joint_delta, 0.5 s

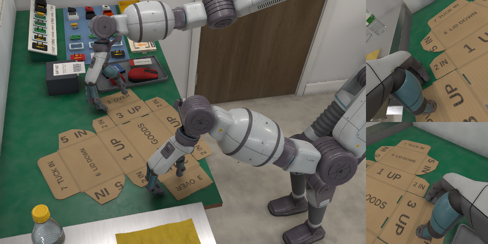R joints 78 19 -33 43 65 -79 -9, 889 -185 839, -45 28 -85, 85 43 -31, 73, tips 22 12 154, 30 105 155, 6 104 154. L joints 50 12 -14 92 4 -95 31, 778 212 828, -19 -6 -98, -92 -33 20, 56, tips 22 -20 154, 30 -95 155, 6 -96 155. Torso joints 492. Base. Camera 980 914 1731, -23 -70 -68, -96 26 6

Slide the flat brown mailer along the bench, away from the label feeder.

R367597523768492495684501t500500500i500500500m500502501 L467519499552544498446501t500500500i500500500m500500500 B500500500
